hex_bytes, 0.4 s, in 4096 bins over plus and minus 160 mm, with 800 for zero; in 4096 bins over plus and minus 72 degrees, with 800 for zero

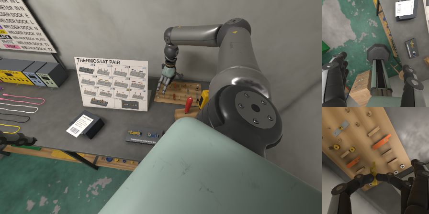R 53 591 652, -1 100 0, -62 0 -78, 3, tips 0 -12 128, 23 86 140, 0 8 130, -23 86 141. L -335 266 55, 0 100 0, 62 0 79, 126, tips 0 76 145, 23 -74 147, 0 -74 147, -23 -74 147. Base. Head -52 52. Camera 669, 0 79 61, 100 0 0

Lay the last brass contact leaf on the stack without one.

8AD9E480380381337EFFF800800800800800800800800800800800800800800800800800800000800800800800800800800800800800800800800800800800800
